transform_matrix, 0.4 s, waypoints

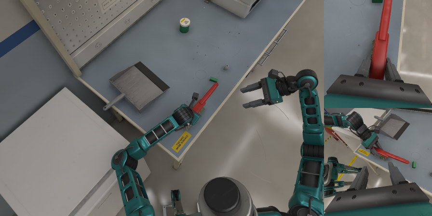R 499 -185 225, 8 74 -67, 99 -11 0, 58. L 524 -1 43, 37 -38 -85, -71 -70 0, 40. Camera 159 175 973, 40 -3 -92, -9 -100 -1
right matrix: 0.067 0.994 0.081 0.499 0.664 -0.105 0.740 -0.185 0.745 0.004 -0.667 0.225; gripper: 0.058
left matrix: 0.596 -0.712 0.372 0.524 -0.602 -0.703 -0.379 -0.001 0.531 0.002 -0.847 0.043; gripper: 0.040

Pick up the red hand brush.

left matrix: 0.581 -0.730 0.361 0.521 -0.618 -0.684 -0.387 0.000 0.530 0.002 -0.848 0.068; gripper: 0.030
